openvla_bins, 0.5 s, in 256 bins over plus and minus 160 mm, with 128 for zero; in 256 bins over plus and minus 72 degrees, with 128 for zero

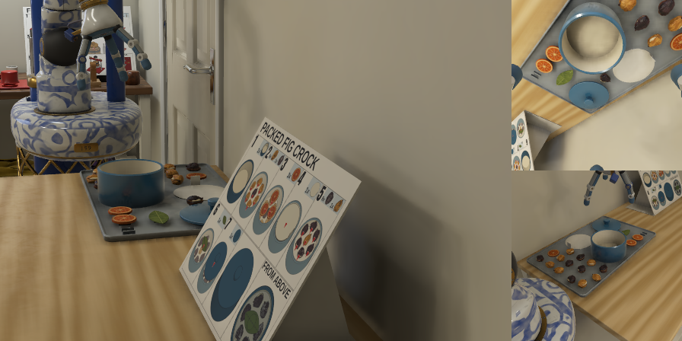R -296 -205 1822, 30 95 7, 83 -30 47, 142, tips 0 -82 147, 71 41 147, -71 41 147. Base. Camera 1341, 1 -97 -25

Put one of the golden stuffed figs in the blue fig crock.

118 152 168 131 104 146 255 128 128 128 128 128 128 128 128 128 128 128 128
